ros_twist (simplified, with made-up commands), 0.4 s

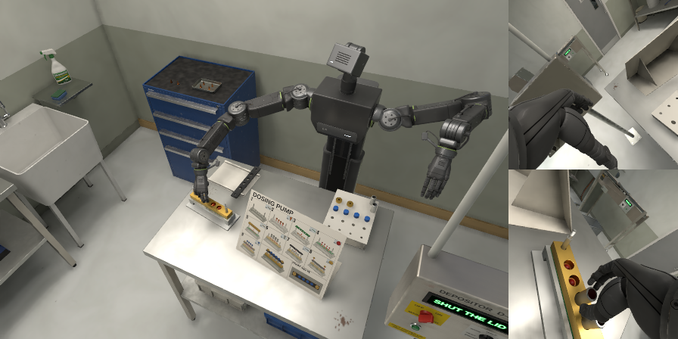R 616 -435 1005, -1 -1 -100, 87 50 -1, 31, tips 13 17 104, 20 62 105, 5 61 105, -8 33 55, -18 33 49. L 392 412 1303, 0 0 -100, -100 0 0, 81, tips 13 10 103, 18 -89 104, 3 -90 105, -11 -90 102, -24 -88 86. Base. Camera 1322 306 2197, -58 -38 -72, -50 87 -5

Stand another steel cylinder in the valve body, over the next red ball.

right_twist: {linear: {x: -0.015, y: 0.029, z: 0.056}, angular: {x: 0.00, y: 0.00, z: 0.04}}
right_gripper: {position: 0.031}
right_thumb: {thumb_x: 0.000, thumb_y: 0.000, thumb_z: 0.000}
right_index: {index_x: 0.000, index_y: 0.000, index_z: 0.000}
right_middle: {middle_x: 0.000, middle_y: 0.000, middle_z: 0.000}
right_ring: {ring_x: 0.001, ring_y: 0.003, ring_z: 0.002}
right_little: {little_x: 0.000, little_y: 0.000, little_z: 0.000}
left_twist: {linear: {x: 0.000, y: 0.000, z: 0.000}, angular: {x: 0.00, y: 0.00, z: 0.00}}
left_gripper: {position: 0.081}
left_thumb: {thumb_x: 0.000, thumb_y: 0.000, thumb_z: 0.000}
left_index: {index_x: 0.000, index_y: 0.000, index_z: 0.000}
left_middle: {middle_x: 0.000, middle_y: 0.000, middle_z: 0.000}
left_ring: {ring_x: 0.000, ring_y: 0.000, ring_z: 0.000}
left_little: {little_x: 0.000, little_y: 0.000, little_z: 0.000}
cmd_vel: {linear: {x: 0.000, y: 0.000}, angular: {z: 0.000}}
